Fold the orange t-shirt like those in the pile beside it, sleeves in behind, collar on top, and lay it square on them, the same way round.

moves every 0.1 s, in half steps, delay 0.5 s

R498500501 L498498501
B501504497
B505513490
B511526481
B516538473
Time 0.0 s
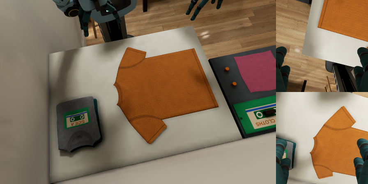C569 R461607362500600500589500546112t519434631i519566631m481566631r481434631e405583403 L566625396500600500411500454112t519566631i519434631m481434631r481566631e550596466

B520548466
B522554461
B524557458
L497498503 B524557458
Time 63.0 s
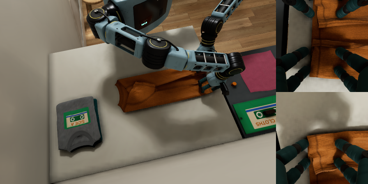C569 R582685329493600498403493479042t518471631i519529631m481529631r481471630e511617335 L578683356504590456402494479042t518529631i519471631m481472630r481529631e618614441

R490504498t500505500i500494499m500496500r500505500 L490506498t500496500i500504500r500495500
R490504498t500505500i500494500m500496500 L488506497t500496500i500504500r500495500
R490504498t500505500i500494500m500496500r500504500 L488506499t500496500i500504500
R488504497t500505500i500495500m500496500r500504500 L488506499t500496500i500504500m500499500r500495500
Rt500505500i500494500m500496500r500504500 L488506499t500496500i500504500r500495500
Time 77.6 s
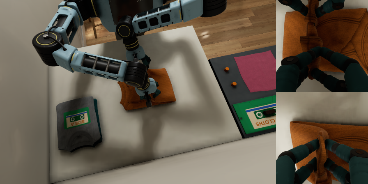C569 R508665313528596506406529480003t518491631i519510630m481508630r481489632e420607335 L496663340525588461404518479000t518502631i519493633m481474630r481489623e555592370

R474522496 L474522496
R482516498501500496500 L480516497498500500500
hold
R496504501
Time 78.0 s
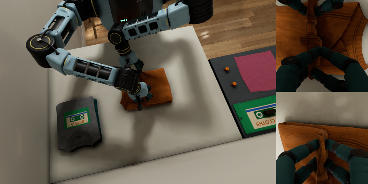C569 R500671312531595507407532480003t518491631i519510630m481508630r481489632e412611335 L488669339527588461404520478000t518502631i519493633m481474630r481489623e545596367

L500500502500500500500
hold
hold
hold
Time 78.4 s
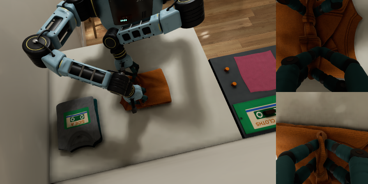C569 R495676311533594507408534480003t518491631i519510630m481508630r481489632e408612336 L483674337528588461404521479000t518502631i519493633m481474630r481489623e540599366

hold
R498500501 L498502501
R492504500 L492504500
R485506501 L486506499
R480508499500500498500 L480508499
R476510496501500496500 L476510498
R474510496 L474510498
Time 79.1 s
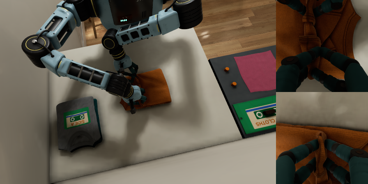C569 R495676310534594507408535480003t518491631i519510630m481508630r481489632e407613337 L483674337528588461405521479000t518502631i519493633m481474630r481489623e539599366

R472510495501500496500 L476510496
R474510498 L476510496
R478510499 L480508497
R484508498500500498500r500543465 L484506498
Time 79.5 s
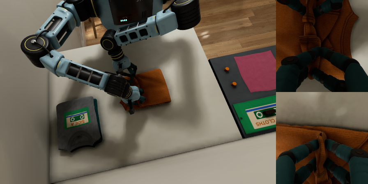C569 R493677310534594507408535480003t518491631i519510630m481508630r481489632e405613337 L481675337528588461405521479000t518502631i519493633m481474630r481489623e537600366

R490504500 L490504500
L496502501
hold
hold
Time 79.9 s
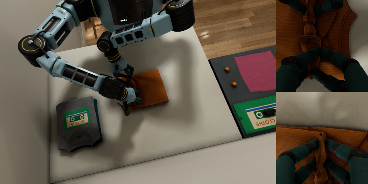C569 R488679309536593508409537480003t518491631i519510630m481508630r481489632e401615338 L477677336528588462405521479000t518502631i519493633m481474630r481489623e533602365

R503492503 L503492503
R507486504500500502500 L507484504500500502500
R513474505499500504500 L513472505
R519464505499500506500 L517464506499500504500
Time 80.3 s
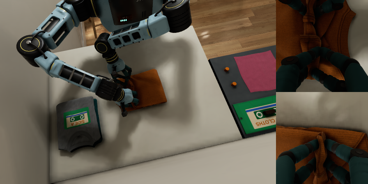C569 R486680309537593508409538480003t518491631i519510630m481508630r481489632e399616339 L474678336528588461405521479000t518502631i519493633m481474630r481489623e530603365

R521456505498500508500 L521456507499500506500
R523452506498500508500 L521454507
R523452508498500508500 L523452508499500506500
R523452508498500508500 L521452507
R523452508498500508500 L521452507499500504500e533470510
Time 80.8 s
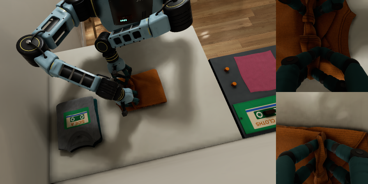C569 R487678309536593508409537480003t518491631i519510630m481508630r481489632e400615339 L475676336527588461404520479000t518502631i519493633m481474630r481489623e532602366

R521454507498500508500 L521452507499500504500
R519462507 L519460507499500504500
R515470506 L513468505
R509482504500500502500
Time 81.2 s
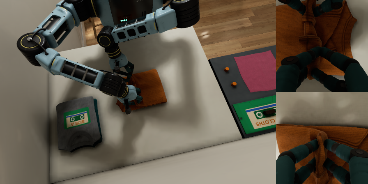C569 R490671309532594507408533480003t518491631i519510630m481508630r481489632e404611338 L478669336525589461404518479000t518502631i519493633m481474630r481489623e537598366

hold
R501496502 L503496503
hold
R501498502
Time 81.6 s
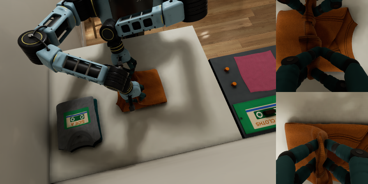C569 R493664310528596506406529480003t518491631i519510630m481508630r481489632e408608337 L481662337522589460403515479000t518502631i519493633m481474630r481489623e542594368

hold
R501498502 L501498502
R505494503 L503494503500500502500
R509486504498500501500 L510486502
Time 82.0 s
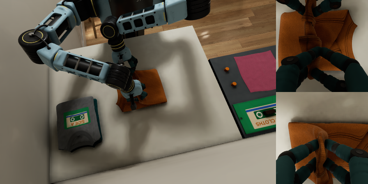C569 R494662310527596506406528480003t518491631i519510630m481508630r481489632e409607337 L482660338522589460403515479000t518502631i519493633m481474630r481489623e544593368

R515476506 L516476504
R521468507499500504500 L523468508500500502500
R527460509499500504500 L529460509
R531452510499500504500 L533454508499498504500
R533448510499500504500e539470501 L535450509
R535448509499500504500 L535448509499500504500
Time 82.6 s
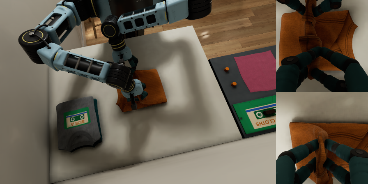C569 R495661310527596506406528480003t518491631i519510630m481508630r481489632e409606337 L483659338521589460403514479000t518502631i519493633m481474630r481489623e544592368

R534448511499500504500 L535448509499500504500
R533448508499500504500 L535448509
R531450510499500504500 L531452508
R529456509499500504500 L529456507500500502500
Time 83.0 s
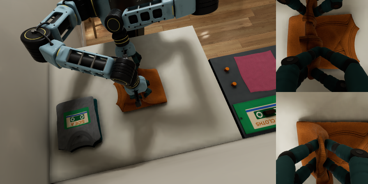C569 R499655311525597505406526479003t518491631i519510630m481508630r481489632e413603337 L487652338520589460403512479000t518502631i519493633m481474630r481489623e549590370

R523464508499500504500 L523464508500500502500
R517472506 L517472506
hold
hold
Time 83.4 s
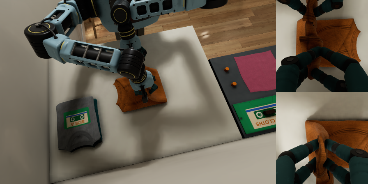C569 R504647313523597505405523479003t518491631i519510630m481508630r481489632e419599337 L492644340518589459403510479000t518502631i519493633m481474630r481489623e557587373

R501496502 L501496502
hold
hold
hold
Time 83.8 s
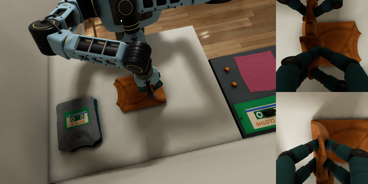C569 R508641313521598505405521479003t518491631i519510630m481508630r481489632e425596338 L496639340517590459403509479000t518502631i519493633m481474630r481489623e561586376

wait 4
R494500500 L494500500
R486500499 L486500499
R476500496 L476500496
R467500494 L466500496
R458500494500500498500 L458502494
R452502492 L452504492
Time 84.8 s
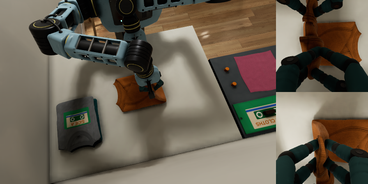C569 R508641313521598505405521479003t518491631i519510630m481508630r481489632e425596338 L496638340517590459403509479000t518502631i519493633m481474630r481489623e562585376

R452506492 L452506492
R454512493500500498500 L456512493500500502500
R458522494501500496500 L460520494
R462530495 L464530495
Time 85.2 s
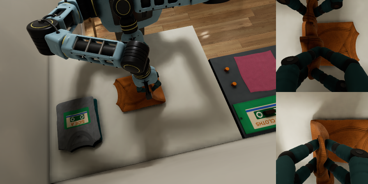C569 R505641313521598505405521479003t518491631i519510630m481508630r481489632e423596338 L493638340518590459403509479000t518502631i519493633m481474630r481489623e559585375

R466540496 L467540494
R468548496500500498500 L470548495497500503500
R470552495501500496500 L472554495
R472554495e468522502 L474554498
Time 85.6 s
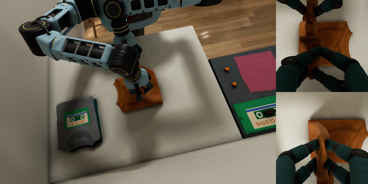C569 R497642311522597505405523479003t518491631i519510630m481508630r481489632e416597338 L486639338518590459403509478000t518502631i519493633m481474630r481489623e551586373

R474552496 L474552498
R474550496500500498500 L474550498
R476548498501500496500 L476550498500500502500
R476550498 L476550498
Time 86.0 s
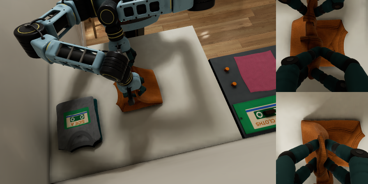C569 R492648310524597505405524479003t518491631i519510630m481508630r481489632e409601339 L480645337517590459403509478000t518502631i519493633m481474630r481489623e546588371

R478550497499500496500 L478550499499500504500
R480550499 L480550499
R482550498501500496500 L484550500
R485552501 L487552501
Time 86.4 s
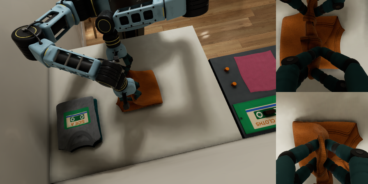C569 R487656309526597506406526480003t518491631i519510630m481508630r481489632e404604339 L476654336516589459403508478000t518502631i519493633m481474630r481489623e541591369

R488552499501500496500 L489552501500502502500
R490552500 L490552500
R492548500 L494548500
R494542500500500498500 L496542501
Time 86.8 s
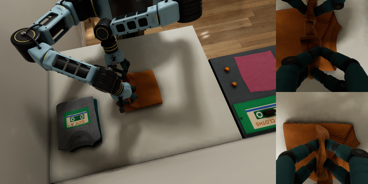C569 R483664308528596506406528480003t518491631i519510630m481508630r481489632e400608340 L472662335515590458403506478000t518502631i519493633m481474630r481489623e537595367

R498534501 L498534501
R500524502 L498524501
R500514502 L500516502
hold
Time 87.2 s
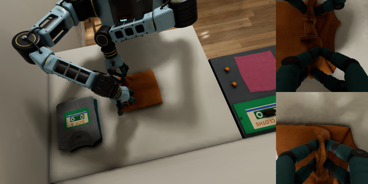C569 R481673307529595507407530480003t518491631i519510630m481508630r481489632e398612340 L470670335515590458403506478000t518502631i519493633m481474630r481489623e534599366

hold
R501500502
hold
hold
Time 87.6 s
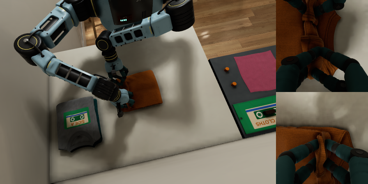C569 R480679307530595507407531480003t518491631i519510630m481508630r481489632e398615340 L469677334514590458402506479000t518502631i519493633m481474630r481489623e533602365

R501498502498500501500t501527482i500462471m500463471r500541467 L501498502t500471480i500543464m500535484r500478479
R500498502497500503500t501515491i500475485m500477485r500527482 L501498502500500502500t500486490i500527480m500526491r500494493
R500498502499500506500t500493498i500502498m500504498r500500496 Lt500512499i500497496m500508499r500522506
R500498502498500508500t500481500i500518501m500520501r500483499 Lt500524500i500479498m500497501r500539507
R500496502498500508500t500480501i500522502m500522502r500480500 L500498502500500502500t500524501i500477500m500494502r500540506
R500496502498500508500t500485501i500519502m500520501r500481501 L500498502499500504500m500492502
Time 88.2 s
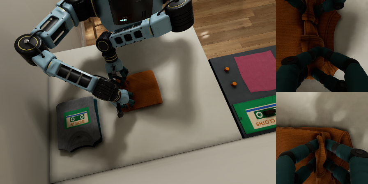C569 R480680307530595507407531480003t518491631i519510630m481508630r481489632e398615340 L469678335514590458402506479000t518502631i519493633m481474630r481489623e532603365

R501496502498500508500t500495500i500508500m500508500r500492500 Lm500496501r500511501
R501496502498500508500i500502500m500502500r500498500e514490495 Lm500499500r500501500
R501496502498500508500t500501500m500499500r500501500e514490495 L502498500500500502500
R500496502498500508500e511490497 L502498500500500502500
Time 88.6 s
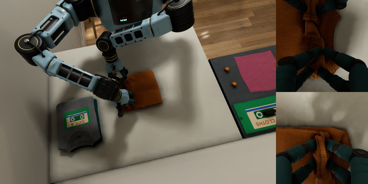C569 R480680307527596506406528479014t518483630i519513629m481514629r481486630e398615340 L469678335514590458402505479007t518513630i519490630m481478629r481506628e533603365

R500498502498500508500m500499500e511492497 L501498502499500504500r500499500
R500498502498500508500
R500496502498500508500 L501498502
R500496502498500508500 L501498502500500502500
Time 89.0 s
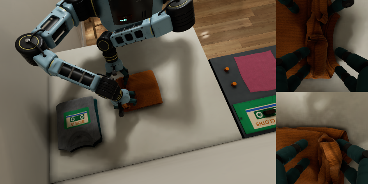C569 R480680307523597505405524479044t518470631i519530631m481531631r481470631e400614339 L468678335512590458402503479041t518529631i519471631m481471631r481531631e533603365

R500498502498500508500
R500498502498500508500 L500498502500500502500
hold
hold
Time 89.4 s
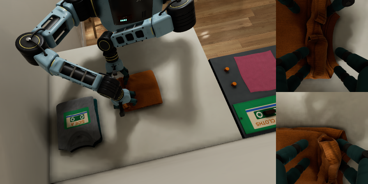C569 R479679307519598504404520479043t518470631i519530631m481530631r481470631e401612339 L468678335511590458402502479042t518529631i519471631m481471631r481529631e534603365

hold
R500498502499500504500 L501500502500500502500
R496498501499500506500 L501500502499500504500
R492498500498500510500 L501498502
